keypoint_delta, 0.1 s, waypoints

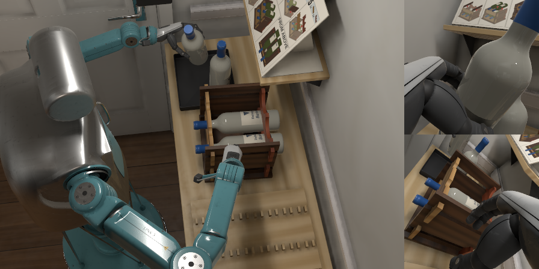R 81 1399 617, 2 100 3, 22 -4 98, 59, tips 15 10 125, 24 84 126, 7 84 126. L -31 1436 1099, 77 51 -38, -59 32 -74, 68, tips 13 -6 124, 20 -88 125, 3 -89 125. Base. Camera 1671, 0 89 46, 100 0 0

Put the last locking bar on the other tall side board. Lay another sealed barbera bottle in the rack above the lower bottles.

R473491448481499492515500506t500494500i500506500m500506500 L480458469486518514486509469t507463494i500523498m501513498 B500500500
